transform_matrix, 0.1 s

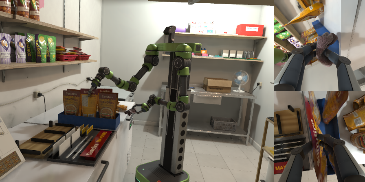R 777 -139 1112, 30 -30 -91, -69 -73 1, 0, tips 0 -9 147, 12 2 146, -12 5 148. L 352 -102 953, 94 -31 -14, 4 51 -86, 1, tips 0 12 145, 12 -6 147, -12 -5 147. Base. Camera 1457 1576 1477, -55 -82 -17, -83 55 6
right matrix: 0.662 -0.687 0.300 0.777 -0.620 -0.726 -0.296 -0.139 0.422 0.010 -0.907 1.112; gripper: 0.000; thumb: 0.000 -0.009 0.147; index: 0.012 0.002 0.146; middle: -0.012 0.005 0.148
left matrix: -0.341 0.042 0.939 0.352 -0.800 0.512 -0.313 -0.102 -0.494 -0.858 -0.141 0.953; gripper: 0.001; thumb: 0.000 0.012 0.145; index: 0.012 -0.006 0.147; middle: -0.012 -0.005 0.147
base: 0.000 0.000 0.000

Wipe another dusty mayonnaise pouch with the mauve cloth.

right matrix: 0.659 -0.687 0.307 0.778 -0.621 -0.727 -0.293 -0.135 0.424 0.002 -0.906 1.099; thumb: 0.000 0.012 0.136; index: 0.012 -0.011 0.140; middle: -0.012 -0.012 0.140
left matrix: -0.340 0.042 0.939 0.351 -0.799 0.513 -0.313 -0.102 -0.495 -0.857 -0.141 0.953; gripper: 0.000; thumb: 0.000 -0.010 0.134; index: 0.012 0.013 0.137; middle: -0.012 0.013 0.138
